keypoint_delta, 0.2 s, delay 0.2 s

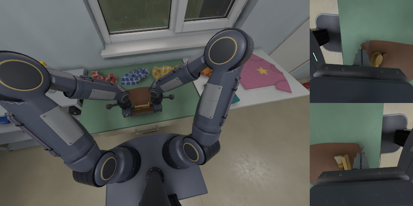R 11 637 307, 0 100 -5, 18 -5 -98, 2. L -163 637 275, 1 100 -5, -17 5 98, 2. Base. Head -10 60. Camera 1432, 0 87 50, 100 0 0

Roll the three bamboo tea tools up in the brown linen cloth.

R496488520503501488504497480 L496489521501500486503495478 B500500500
